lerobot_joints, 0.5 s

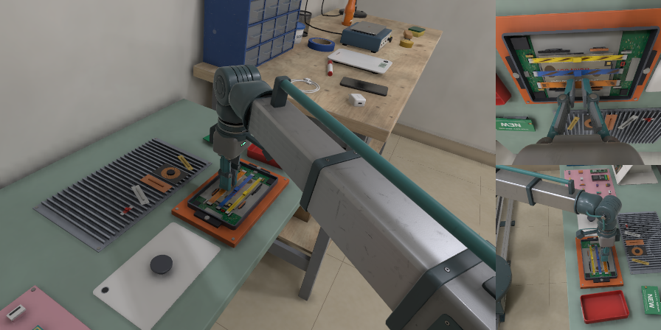R joints 30 93 149 149 0 -93 -31, 705 -382 32, 1 0 -100, -1 100 0, 11. Torso joints 527. Camera 403 129 509, 37 -72 -58, -85 -51 10
{"j1.pos": 30.3, "j2.pos": 93.5, "j3.pos": 149.4, "j4.pos": 149.4, "j5.pos": 0.1, "j6.pos": -93.2, "j7.pos": -30.6, "grip.pos": 12, "t1.pos": 526.6}

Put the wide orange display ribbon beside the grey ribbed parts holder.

{"j1.pos": 29.8, "j2.pos": 94.4, "j3.pos": 153.4, "j4.pos": 153.4, "j5.pos": 0.1, "j6.pos": -94.2, "j7.pos": -30.2, "grip.pos": 6, "t1.pos": 526.5}
